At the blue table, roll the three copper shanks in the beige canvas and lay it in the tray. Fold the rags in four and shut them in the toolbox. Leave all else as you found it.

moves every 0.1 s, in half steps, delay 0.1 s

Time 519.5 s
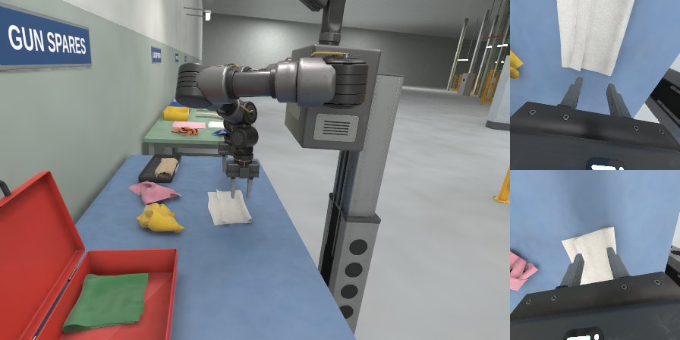C518 R480613574500600500598500518043e470516628 L493613509500600500598500518045e459517466

R531532494500500503500 L520530528500500503500
R534540494 L522538532
R534544494499500504500 L520544531500500503500
R528546494 L519546526500500503500e523550531
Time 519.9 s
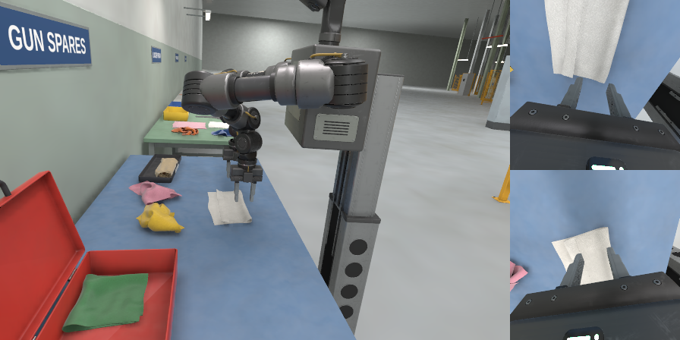C518 R486621573498600500598502518043e469524625 L497621515499600500598501518045e463523474

R520548494500498503500 L513548518e522560515
R511550497500498503500 L509550511500500503500e520562505
R507552498 L503552506
R503552500 L501552501e515552493
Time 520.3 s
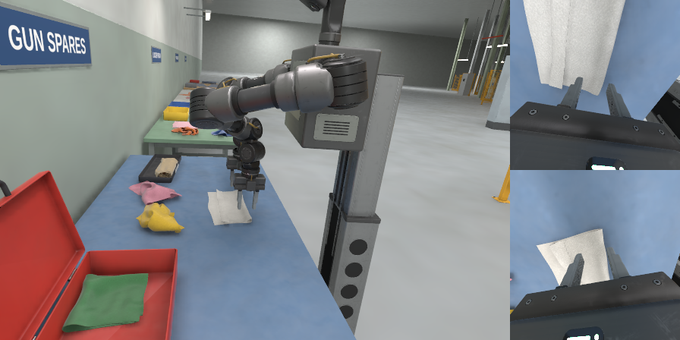C518 R488631572497600500598503519043e472533625 L499631517497600499598503518045e467534475

R500544500 L500542500e512548487
R500530500 L501532499e511542486
R500516500 L500516500e507524493
hold
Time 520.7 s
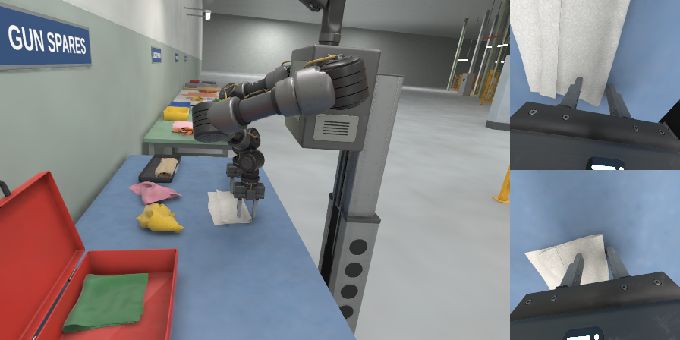C518 R488637572497600500598503519043e474537625 L499637517497600500598503518045e469542473

R500500500
hold
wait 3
R500502500 L501502499
L501504499
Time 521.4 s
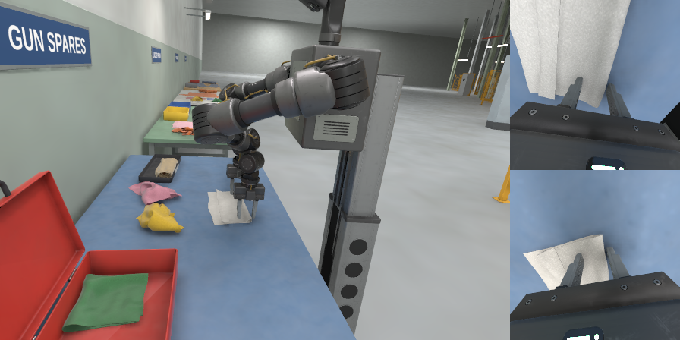C518 R488637572497600500598503519043e474537626 L499637517497600500598503518045e469542473

R500504500 L500504500
R500504500 L500504500
R500504500 L500504500
R500506500500500500495 L500506500500500500495
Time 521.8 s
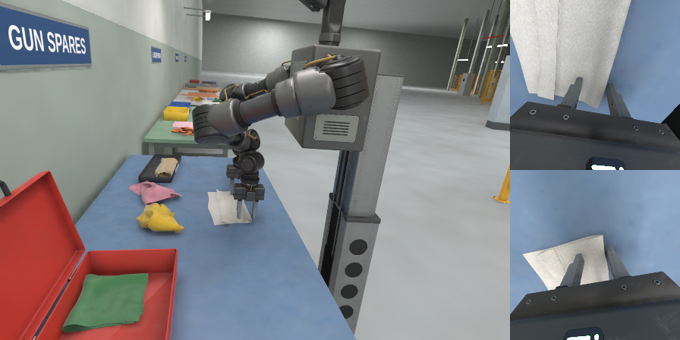C518 R488637572497600500598503519043e474538626 L499637517497600500598503519045e469543473

R500504500
L500504500
L500504500500500500497
hold
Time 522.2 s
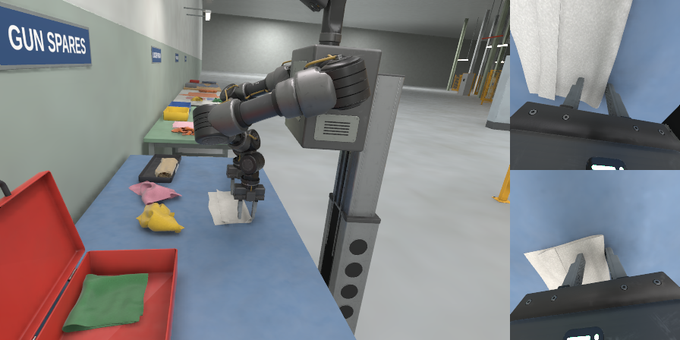C518 R488637572496600500598504519038e474538626 L499637517496600499598504519038e469543473

hold
L501502499
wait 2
L500504500500500500503
hold
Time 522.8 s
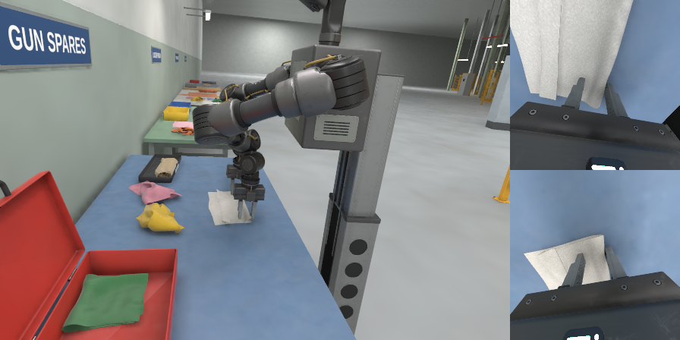C518 R488637572496600500598504519038e474538626 L499637517496600499598504518038e469543473

hold
hold
hold
L503502500
hold
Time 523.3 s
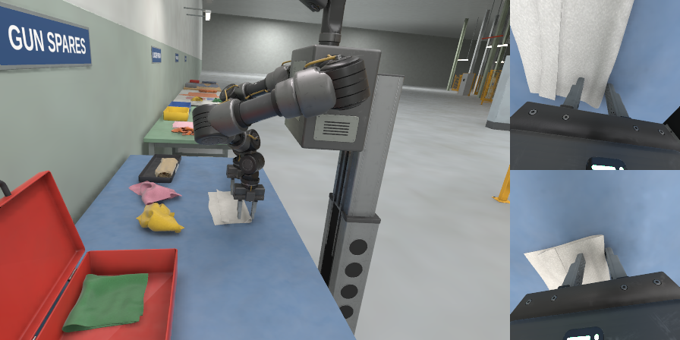C518 R488637572496600500598504519038e474538626 L499637517496600499598504519041e469543473

R500502500 L501504501501500499497
hold
R501504499
hold
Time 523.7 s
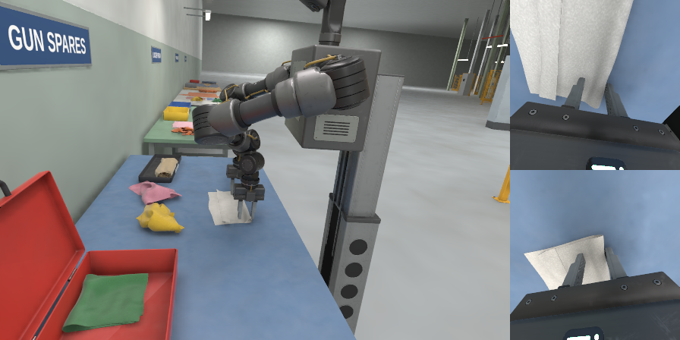C518 R488637572496600500598504519038e474538626 L499637517496600500598504518038e469543473

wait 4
L501502501
hold
hold
L500504500499500499503
hold
hold
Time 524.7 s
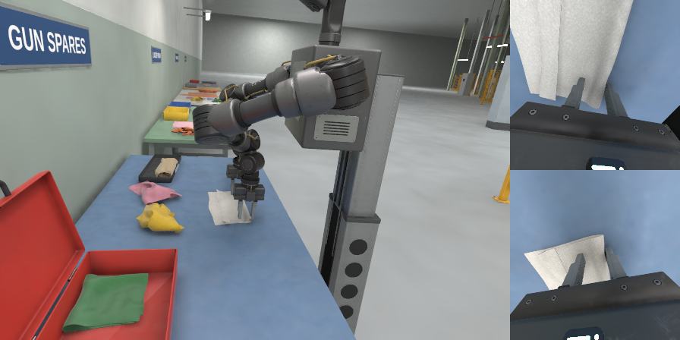C518 R488637572496600500598504519038e474538626 L499637517496600499598504519041e469543473

L500504500500500500497
hold
L500502500
hold
L500504500
